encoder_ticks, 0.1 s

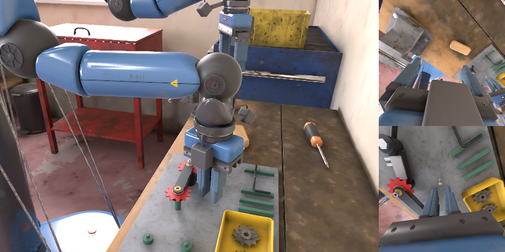R joints 9 14 78 0 -92 116, 521 -283 838, 0 0 -100, 82 -57 0, 17. L joints -19 31 83 0 -113 35, 575 47 1002, 0 0 -100, 29 -96 0, 94. Torso joints 764. Base. Camera 491 -740 1202, -3 89 -45, 100 4 2
2148,2213,2934,2050,998,3368,17,1833,2396,2989,2047,759,2451,94,764,0,0,2048

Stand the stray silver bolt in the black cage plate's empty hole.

2144,2216,2919,2049,1009,3370,17,1833,2396,2988,2048,759,2451,94,764,0,0,2048
